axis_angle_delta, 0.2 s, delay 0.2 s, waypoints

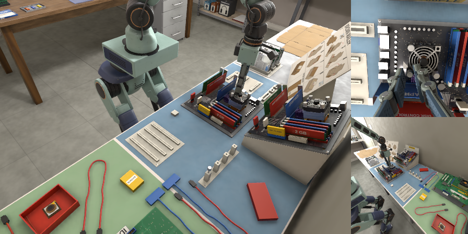R 457 135 95, 0 1 -100, 31 -95 -1, 18. Base. Camera 771 -612 630, -47 55 -69, 73 68 5

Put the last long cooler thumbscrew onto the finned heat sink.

position: 0.0 -0.3 1.5; rotation: 0.00 0.00 1.00 4.2; gripper: 1.8
base: 0.0 0.0 0.0
